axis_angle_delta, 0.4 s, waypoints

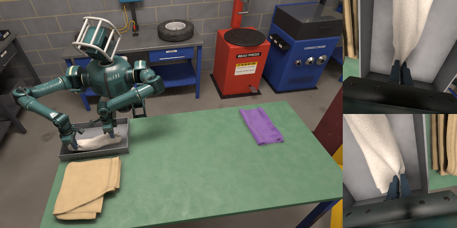R 453 -187 873, 2 1 -100, 100 5 2, 6. L 408 23 889, 1 0 -100, -100 -5 -1, 5. Base. Camera 1258 351 1823, -73 2 -69, 8 100 -5

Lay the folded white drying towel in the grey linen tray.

right position: -1.0 0.0 -0.6; gripper: 0.6
left position: -1.0 -0.1 -1.1; gripper: 0.3
base: 0.0 0.0 0.0
